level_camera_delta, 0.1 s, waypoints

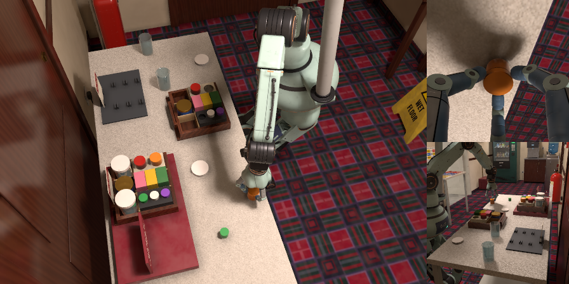R 134 1215 608, 0 100 0, 100 0 -7, 37, tips 0 -26 147, 24 14 147, -23 14 147. Base. Camera 1260, 0 83 55, 100 0 0

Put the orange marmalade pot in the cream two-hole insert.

R500500500500500499485t500504498i495497498m506496497 B499500500
